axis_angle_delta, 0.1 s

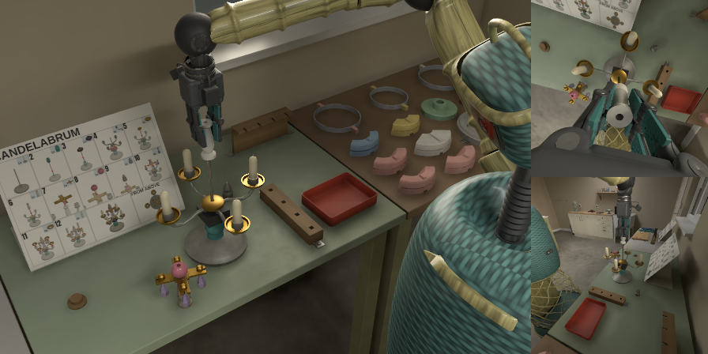R 715 49 339, -1 -1 -100, -21 -98 1, 25. Camera -168 734 1062, 57 -56 -61, -71 -71 -1

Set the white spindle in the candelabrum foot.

position: -0.1 0.0 -0.5; gripper: 2.1
